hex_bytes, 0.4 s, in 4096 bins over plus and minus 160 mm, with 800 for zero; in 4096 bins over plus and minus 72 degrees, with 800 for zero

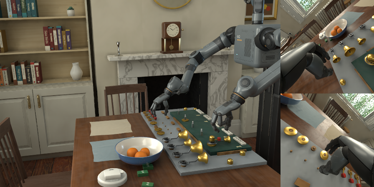R 110 565 1716, -2 100 0, -98 -2 -20, 54, tips 17 11 123, 27 82 124, 6 82 125, -13 40 67. L 354 470 1195, 0 100 0, 98 0 18, 29, tips 16 -24 123, 26 -70 124, 6 -70 124, -13 -40 66. Base. Camera 654, -1 24 97, 100 3 0

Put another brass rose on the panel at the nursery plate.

7A79B69788008008006E8800800800800800800800800800800800800800800800800800800B25800800800800800800800800800800800800800800800
